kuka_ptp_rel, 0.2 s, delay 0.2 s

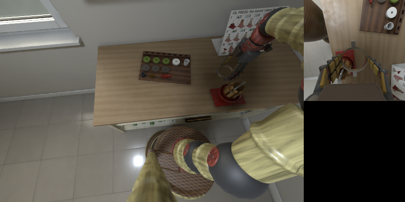R joints 14 -2 21 98 1 62 -120, 511 -115 229, 0 1 -100, 96 27 1, 88. Torso joints 174. Base. Camera 30 203 779, 35 8 -93, 23 -97 0

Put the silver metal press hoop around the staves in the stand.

PTP_REL {A1 4.19, A2 0.42, A3 0.28, A4 -0.12, A5 -0.04, A6 -0.51, A7 -5.79}
GRIP(79.5)
